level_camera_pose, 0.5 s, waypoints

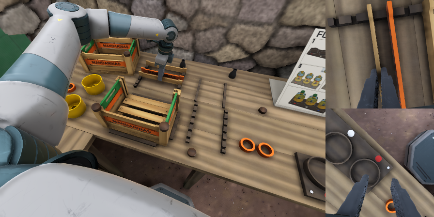R 535 343 53, 0 100 0, -96 0 -29, 46. L -14 529 606, -14 99 5, 31 0 95, 7. Base. Head 24 53. Camera 560, 0 80 59, 100 0 0
R634586263500600500404500471046 L496632402486599505531500595007 B500500500 E500500

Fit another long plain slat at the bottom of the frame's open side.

R634586263500600500405500470046 L496624401487599505531500595000
